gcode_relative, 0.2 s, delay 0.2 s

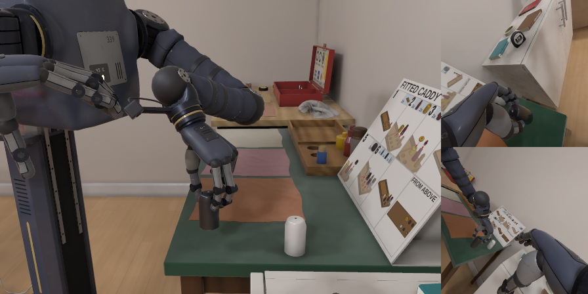R 359 -342 1031, 29 41 -87, 50 71 50, 96, tips 15 -12 123, 21 106 124, 4 106 125, -13 107 122, -28 104 102. L 410 -91 854, 0 0 -100, -95 30 0, 32, tips 15 -21 124, 24 -67 125, 6 -67 125, -10 -42 56, -22 -42 51. Base. Camera 715 -664 1150, -42 86 -29, 90 43 -3

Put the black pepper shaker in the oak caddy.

T2 G91 G1 X1.7 Y34.8 Z2.3 A0.0 B0.4 C2.5 S16.4
